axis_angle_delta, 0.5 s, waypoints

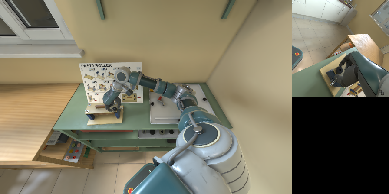R 482 -111 125, -1 -3 -100, 12 99 -3, 17, tips 15 25 124, 15 71 125, 7 43 68, -10 40 59, -22 40 54. Base. Head -39 50. Camera 113 -53 620, 50 -40 -77, -63 -78 0

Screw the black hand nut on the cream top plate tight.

position: 0.2 0.0 0.1; rotation: 0.02 0.02 1.00 35.7; gripper: 0.0; thumb: 0.0 0.6 0.1; index: 0.0 -0.7 0.0; middle: -0.1 0.0 0.7; ring: 0.0 0.0 0.7; little: 0.1 -0.1 0.6
base: 0.0 0.0 0.0
